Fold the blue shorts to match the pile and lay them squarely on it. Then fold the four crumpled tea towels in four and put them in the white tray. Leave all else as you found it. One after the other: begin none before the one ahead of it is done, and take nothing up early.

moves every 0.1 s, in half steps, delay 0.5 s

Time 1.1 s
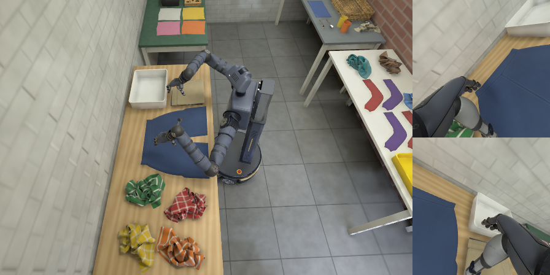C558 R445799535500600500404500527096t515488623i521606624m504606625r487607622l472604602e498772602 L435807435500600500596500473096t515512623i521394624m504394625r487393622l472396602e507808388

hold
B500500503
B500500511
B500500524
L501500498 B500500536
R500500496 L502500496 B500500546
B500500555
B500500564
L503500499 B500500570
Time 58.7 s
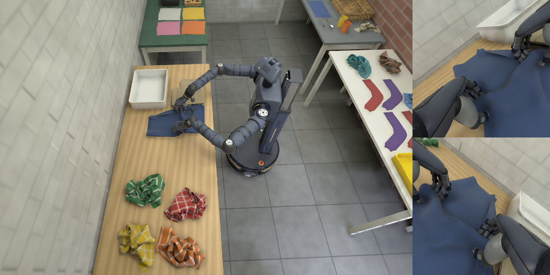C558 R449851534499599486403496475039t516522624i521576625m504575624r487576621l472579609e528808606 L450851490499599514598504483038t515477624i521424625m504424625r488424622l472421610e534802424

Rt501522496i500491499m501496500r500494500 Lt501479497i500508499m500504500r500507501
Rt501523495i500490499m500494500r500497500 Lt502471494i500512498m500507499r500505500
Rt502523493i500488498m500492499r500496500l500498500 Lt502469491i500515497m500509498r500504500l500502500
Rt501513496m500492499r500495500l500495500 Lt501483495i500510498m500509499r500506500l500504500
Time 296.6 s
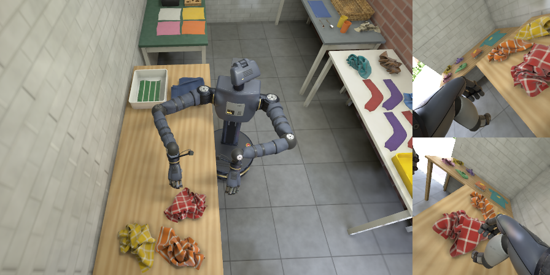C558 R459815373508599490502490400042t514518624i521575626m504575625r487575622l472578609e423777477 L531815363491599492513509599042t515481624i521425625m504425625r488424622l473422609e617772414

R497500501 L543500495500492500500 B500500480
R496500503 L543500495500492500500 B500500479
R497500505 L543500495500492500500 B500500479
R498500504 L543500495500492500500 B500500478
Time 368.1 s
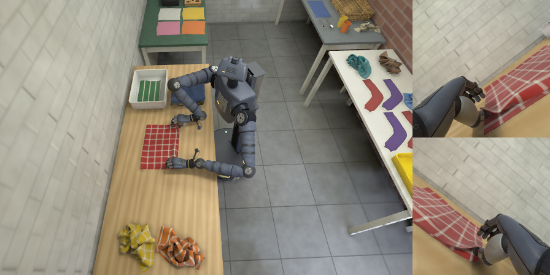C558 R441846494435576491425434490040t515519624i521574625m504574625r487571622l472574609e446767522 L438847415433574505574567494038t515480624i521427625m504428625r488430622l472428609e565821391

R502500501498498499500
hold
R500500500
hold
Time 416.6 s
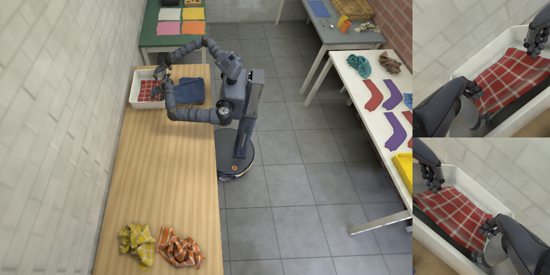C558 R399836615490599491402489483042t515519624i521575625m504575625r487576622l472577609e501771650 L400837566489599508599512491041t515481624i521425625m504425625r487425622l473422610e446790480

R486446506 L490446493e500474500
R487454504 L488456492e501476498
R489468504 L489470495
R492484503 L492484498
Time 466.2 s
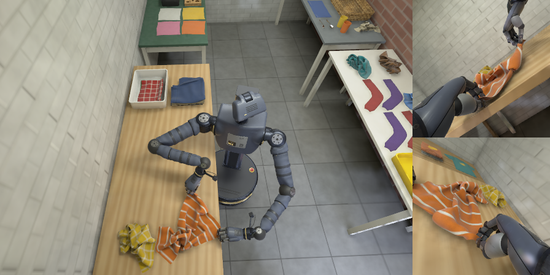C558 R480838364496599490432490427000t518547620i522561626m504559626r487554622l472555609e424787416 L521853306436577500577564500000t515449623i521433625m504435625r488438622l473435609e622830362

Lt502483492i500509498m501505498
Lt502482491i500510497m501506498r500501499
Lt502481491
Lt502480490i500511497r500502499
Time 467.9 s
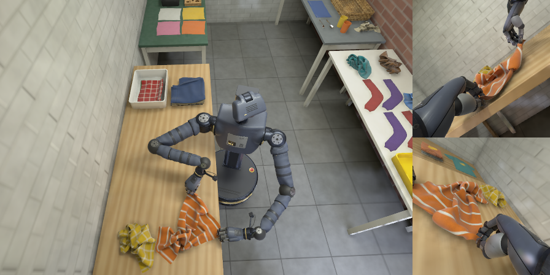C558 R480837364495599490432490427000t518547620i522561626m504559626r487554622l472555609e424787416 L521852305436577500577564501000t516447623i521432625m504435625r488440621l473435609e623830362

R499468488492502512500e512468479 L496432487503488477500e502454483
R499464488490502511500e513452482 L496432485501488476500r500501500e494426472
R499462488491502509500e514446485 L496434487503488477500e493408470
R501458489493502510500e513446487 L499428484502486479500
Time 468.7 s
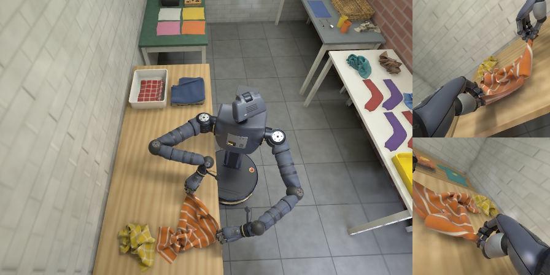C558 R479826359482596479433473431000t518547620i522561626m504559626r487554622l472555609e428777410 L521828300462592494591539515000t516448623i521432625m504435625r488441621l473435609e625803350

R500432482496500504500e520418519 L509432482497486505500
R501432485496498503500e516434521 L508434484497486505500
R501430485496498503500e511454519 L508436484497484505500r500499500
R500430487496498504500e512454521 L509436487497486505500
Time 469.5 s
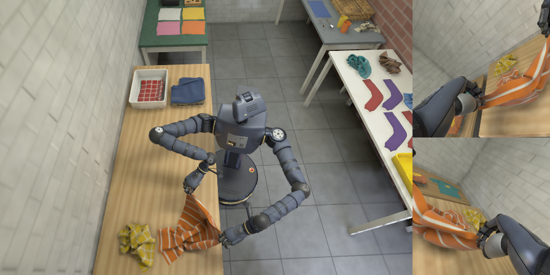C558 R479801352475593473435463433000t518547620i522561626m504559626r487554622l472555609e434749414 L523800292466593486586537535000t515448623i521432625m504434625r488441621l473435609e625785348

R502430496496496503500 L513430502498490504500r500499500
R504430497496496503500 L516430504498490504500
R507430499496498503500 L519430503496490503500
R510432498496498503500i498481493 L521430504496492503500r500501500
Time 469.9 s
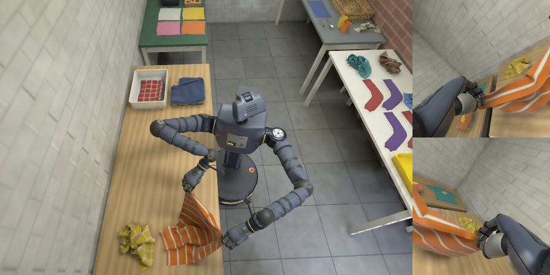C558 R479784350472591470437459434000t518547620i522561626m504559626r487554622l472555609e437740418 L526784291464591480580541544000t515448623i521432625m504434625r488441621l473435609e626778348

R510432498498498504500e515474514 L521432504498492504500
R510432498498498504500r500499500e517472515 L521432504499490502500
R511432501496496503500t501519491e516476512 L521432506499490502500r500499500
R511432501496496503500e515478510 L521430508498492504500
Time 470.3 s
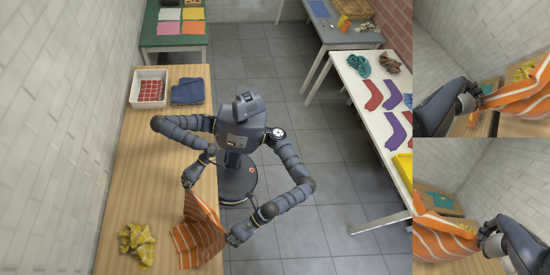C558 R480769349471590467439456434000t518547620i522561626m504559626r487554622l472555609e438736422 L529769291464590476576544549000t515448623i521432625m504434625r488440621l473435609e627771349

R510432503496496503500e515478510 L523432507498492504500
R512432504e517480511 L525432508496492503500r500501500
R513434506497496501500m500490495e517482511 L525434512497494501500
R513436509497494501500e513482513 L525436517499494502500
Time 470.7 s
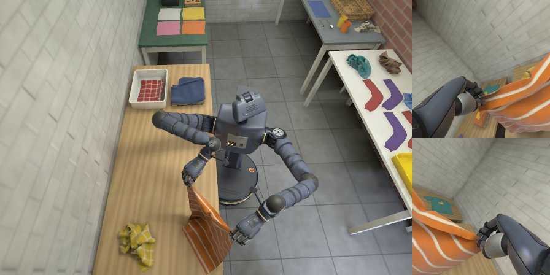C558 R482756349470589466441454433000t517547621i520561626m504559626r487553622l472555609e442730425 L533756292464589473572545553000t515448623i521432625m504434625r488441621l473435609e628764351

R513436513497494501500 L525436521499494502500r500499500
R513436518496494503500t502519490l500499500 L525436526499494502500
R515440519 L526438529497494501500t504474486
R517440520497496501500 L528440529r500501500e508466520
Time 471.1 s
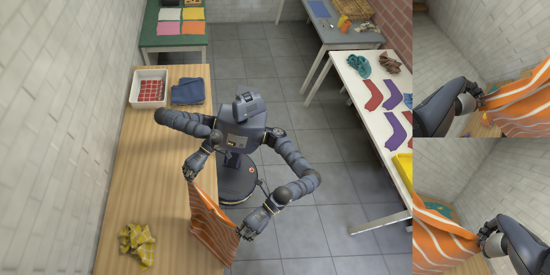C558 R484742349470588463444453432000t517548621i520562626m504559626r487553622l472555609e445726427 L538742293463588470568547556000t515448623i521432625m504434625r488441621l473435609e629757353

R515446519499494502500 L526446529499496502500e509470518
R512458517 L520458523499496502500e506476514
R507472513 L512472517r500499500
R503486504498498499500 L506486505500498500500
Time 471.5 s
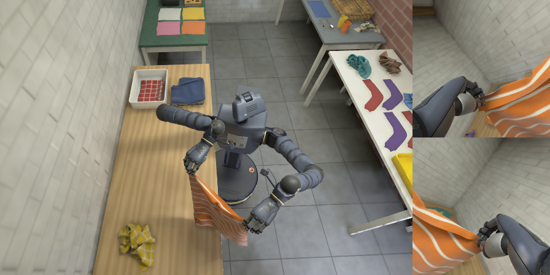C558 R487728352470587461447451431000t517548621i520562626m504559626r487553622l472554609e449722430 L544728298464587467565549558000t515448623i521432625m504434625r488440621l473435609e630751356

hold
R498502499500500500500 Lr500501500
hold
L499500502
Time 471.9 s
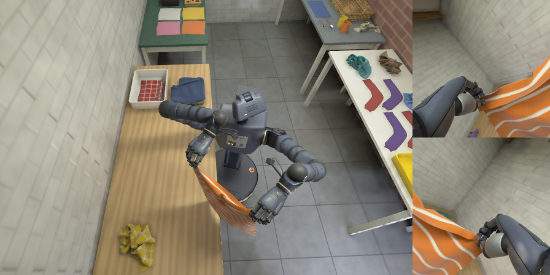C558 R490718356471587459449450430000t517548621i520562626m504559626r487553622l472554609e452719432 L548718304464587466563550559000t515447623i521432625m504434625r488441621l473435609e631746360

Lr500499500
hold
L500500500
Lr500501500
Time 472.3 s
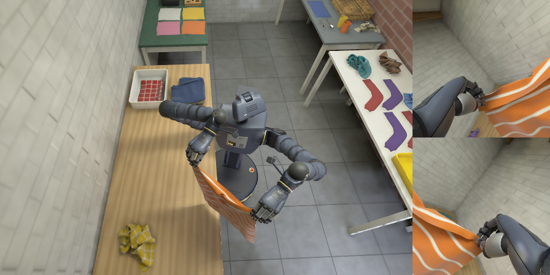C558 R490718356471587459450450430000t517548621i520562626m504559626r487553622l472554609e451719432 L548718303464587466563550560000t515447623i521432625m504434625r488441621l473435609e631745360

hold
hold
Lr500499500
hold
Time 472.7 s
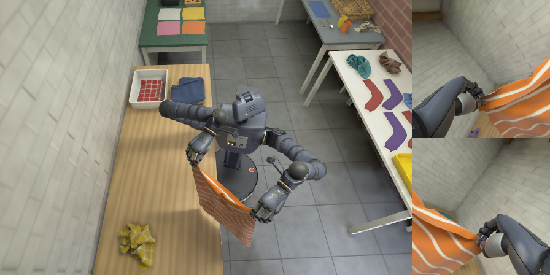C558 R490718356471587459450450430000t517548621i520562626m504559626r487553622l472554609e451719432 L548718303464587466563550560000t515447623i521432625m504434625r488440621l473435609e631745360

hold
Lr500501500
hold
hold
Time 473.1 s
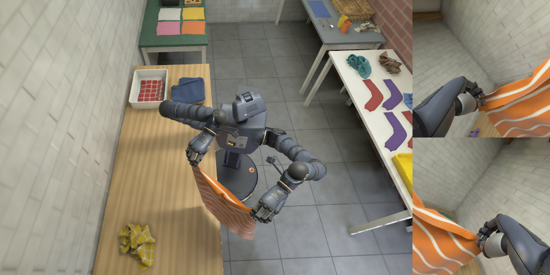C558 R490718356471587459450450430000t517548621i520562626m504559626r487553622l472554609e451719432 L548718304464587466563550560000t515447623i521432625m504434625r488441621l473435609e631745360

Lr500499500
hold
hold
Lr500501500
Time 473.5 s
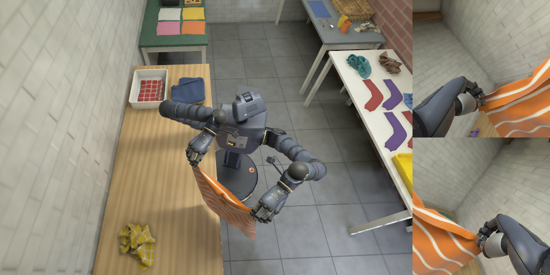C558 R490718356471587459450450430000t517548621i520562626m504559626r487553622l472554609e451719432 L548718304464587466563550560000t515447623i521432625m504434625r488441621l473435609e631745360

hold
hold
Lr500499500 B499500504
B497500515
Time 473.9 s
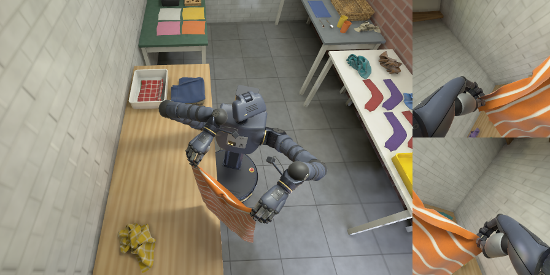C558 R490718356471587459450450430000t517548621i520562626m504559626r487553622l472554609e451719432 L548718303464587466563550560000t515447623i521432625m504434625r488440621l473435609e631745360

B494500529
R506498501 L508498502r500501500 B490500543
B487499554
B486499563
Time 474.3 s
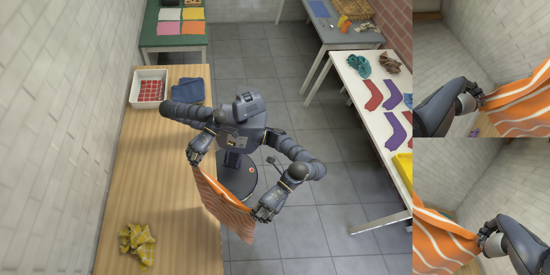C558 R490718356471587459450450429000t517548621i520562626m504559626r487553622l472554609e452719431 L549718304464587465562550560000t515447623i521432625m504434625r488441621l473435609e632745360

L503498504r500499500 B485499567
B485499568
B485499566
Lr500501500 B487499561
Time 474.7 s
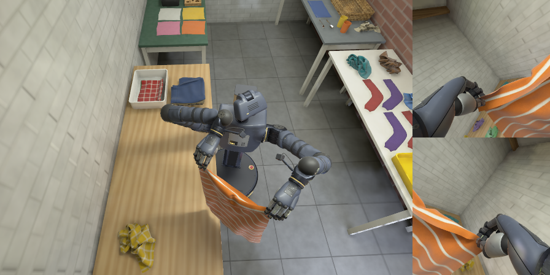C558 R505719352477587456459450423000t517548621i520562626m504559626r487553622l472554609e457719422 L570718308469587461554550568000t515447623i521432625m504434625r488441621l473435609e645745375

B489499553
B492499542
L495500497r500499500 B495500528
B497500513
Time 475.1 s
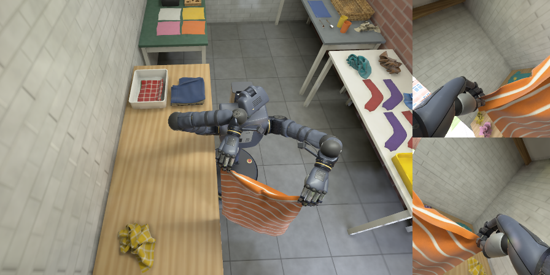C558 R529718351486587452476450417000t517548621i520562626m504559626r487553622l472554609e468719410 L602718321477587455539550577000t515447623i521432625m504434625r488440621l473435609e661746402

R495500497 L494502495 B491500504
Ri500480492 Lr500501500 B478500501
B462500498
B451500494
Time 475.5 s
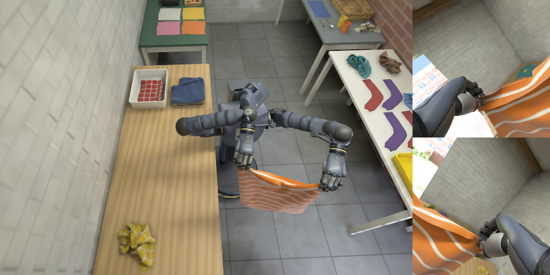C558 R544718353492586450487450415000t518548621i520562626m504559626r487553622l472554609e475719403 L620718333483586453529550581000t515447623i521432625m504434625r488441621l473435609e668746419

Lr500499500 B445501493
B445501493
L498502495 B451501494
Lr500501500 B463501496
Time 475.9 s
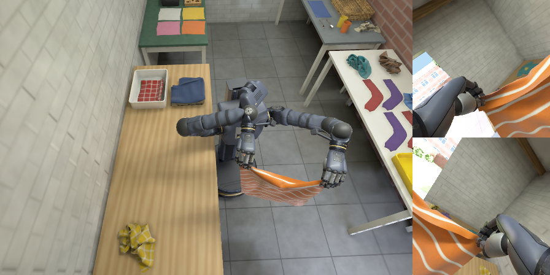C558 R544719359493587451488451414000t518548621i522562626m504559626r487553622l472554609e474719410 L620720339484587453528549582000t515447623i521432625m504434625r488441621l473435609e667746430

B478501496
B493501496
Lr500499500 B500501493
B500501488
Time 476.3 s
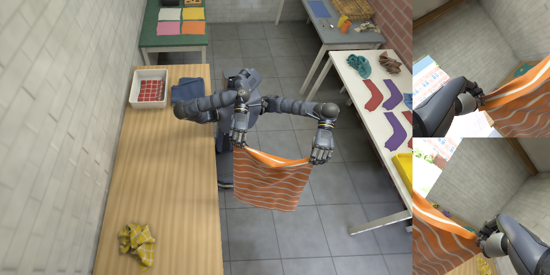C558 R537718384493586450487450415000t519548621i522562626m504559626r487553622l472554609e469719433 L613718364484586452528550582000t515447623i521432625m504434625r488440621l473435609e662746451

B498501480
R497496510 L496494509r500501500 B497501471
B497501463
R496500500 B497501455
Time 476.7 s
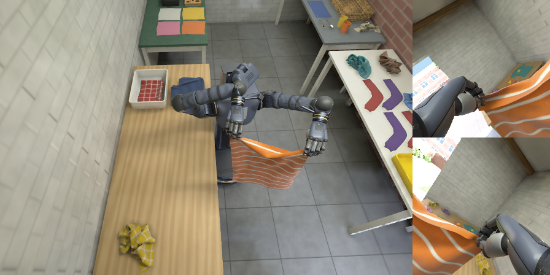C558 R535718389492586450486450415000t519548621i522562626m504559626r487553622l472554609e467719440 L610718368483587453530550581000t515447623i521432625m504434625r488441621l473435609e660746455

Lr500499500 B496501449
L499502497 B495501442
R498498504 L498498504 B495501437
R497498505 Lr500501500 B494501431
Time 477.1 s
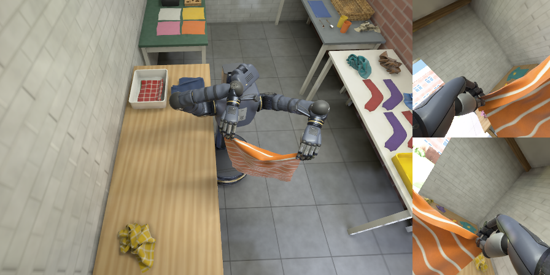C558 R522718393487586451478450417000t519548621i522562626m504559626r487553622l472554609e461719448 L595718364478586455538550578000t515447623i521432625m504434625r488441621l473435609e654745447

B494501427
L498500499 B494501423
Lr500499500 B493501421
L499500502 B493501418
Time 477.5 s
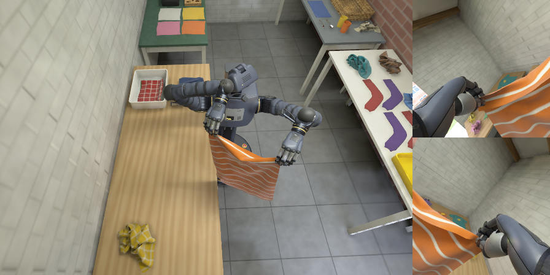C558 R504718399480587454465450421000t518548621i522562626m504559626r487553622l472554609e451719465 L572718359472587459549550571000t515447623i521432625m504434625r488440621l473435609e642745431

R500498504 B493501417
Lr500501500 B493502416
L500500500500502500500 B493502416
B494502417
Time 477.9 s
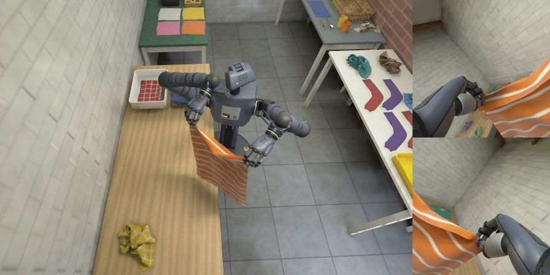C558 R477719416469587461446450432000t518548621i523562626m504559626r487553622l472554609e443719491 L532719361462587468566550557000t515447623i521432625m504434625r488441621l473435609e621745415

Lr500499500 B494502419
B494502421
B494502424
L502498501r500501500 B494502428
